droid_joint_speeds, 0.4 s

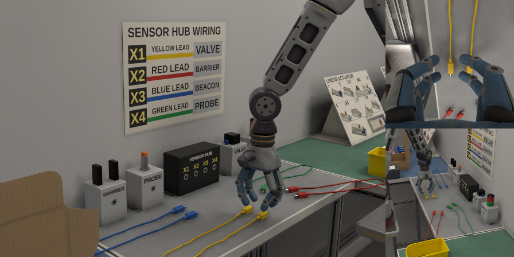R joints -40 25 127 2 28 36, 602 279 55, -1 1 -100, 100 4 -1, 34, tips 18 -25 146, 18 25 146, -18 25 146, -18 -25 146. Torso joints 424. Camera -12 1177 513, 67 -70 -24, -72 -69 1

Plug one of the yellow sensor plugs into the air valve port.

[0.00, 0.05, 0.00, 0.00, -0.04, 0.00, 0.72, 0.000, 0.000, 0.000, 0.000, 0.000, 0.000, 0.000, 0.000, 0.000, 0.000, 0.000, 0.000, 0.000]
